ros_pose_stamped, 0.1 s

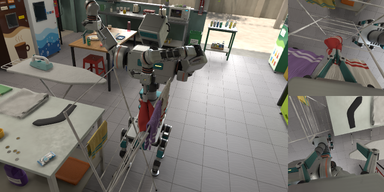R 308 -388 1420, 0 0 -100, 0 -100 0, 144. L 583 98 1238, 6 2 -100, -100 0 -6, 2. Camera 1616 352 1922, -82 -21 -53, -29 96 7
right_pose: {position: {x: 0.3080, y: -0.3878, z: 1.4196}, orientation: {x: -1.000, y: 0.001, z: -0.001, w: 0.001}}
right_gripper: {position: 0.1439}
left_pose: {position: {x: 0.5829, y: 0.0979, z: 1.2384}, orientation: {x: -0.706, y: 0.708, z: -0.014, w: 0.030}}
left_gripper: {position: 0.0025}

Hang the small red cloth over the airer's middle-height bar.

right_pose: {position: {x: 0.3082, y: -0.3876, z: 1.4195}, orientation: {x: -1.000, y: 0.001, z: -0.001, w: 0.000}}
left_pose: {position: {x: 0.5704, y: 0.0805, z: 1.2195}, orientation: {x: -0.706, y: 0.707, z: -0.027, w: 0.012}}
left_gripper: {position: 0.0029}
